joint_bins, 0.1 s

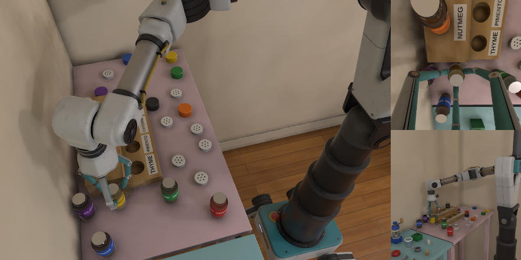R joints 80 16 -96 76 82 -79 -91, 650 -22 67, 0 0 -100, -88 47 0, 37, tips 0 -24 198, 22 13 199, -22 13 199. Torso joints 465. Base. Camera 528 386 796, -14 -60 -79, -98 22 0

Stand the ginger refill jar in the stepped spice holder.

129 128 129 129 129 126 128 32 128 128 128 128 128 128 128 128 128 128 128 128 128
